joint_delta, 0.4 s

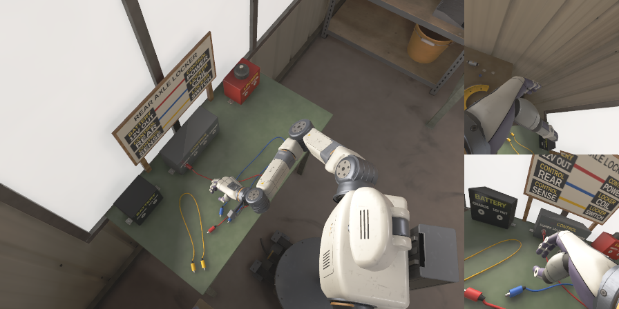R joints 32 44 -63 122 -9 -94 107, 519 -204 836, 41 5 -91, 71 -64 29, 26, tips 15 26 124, 24 67 126, 6 67 125, -10 40 66, -22 39 59. L joints 114 67 -55 124 76 -100 152, 471 279 1370, 79 -54 -29, -42 -82 39, 96, tips 15 12 123, 21 -106 124, 4 -106 125, -13 -107 122, -28 -104 102. Torso joints 677. Base. Camera 338 229 2265, 10 -39 -92, -99 -16 -4

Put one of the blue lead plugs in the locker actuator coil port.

R517543479528585601382499t500500500m500500500r500500500l500500499 L499500500501500500501500 T501 B500500500
